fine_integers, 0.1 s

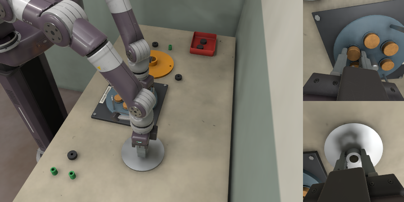R 567 -235 25, -1 0 -100, 21 -98 0, 35. L 481 -50 50, 0 0 -100, -98 20 0, 32. Base. Camera 757 -650 737, -25 64 -73, 93 36 0
56655,-23547,2479,31233,3291,-118,3529,48059,-5026,5012,-19880,24309,3,3216,0,0,0

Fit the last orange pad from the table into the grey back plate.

56680,-23585,2459,31227,3253,-115,0,48100,-5022,4215,-19879,24303,-9,2258,1,-5,-1
